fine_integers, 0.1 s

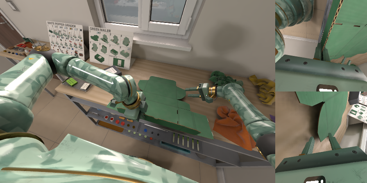R 612 -194 43, 24 75 -62, 11 61 79, 48. L 312 53 136, 6 -35 -93, 100 -1 7, 3. Base. Head 17 52. Camera 123 22 563, 59 18 -78, 29 -96 0
61250,-19448,4279,2999,26622,12822,4753,31206,5310,13586,20219,19776,-2978,257,0,0,0,2993,8993

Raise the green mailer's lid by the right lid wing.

61425,-17844,4222,3004,26621,12826,4753,31205,5307,13597,20230,19775,-2992,7,-2,5,1,2964,8987
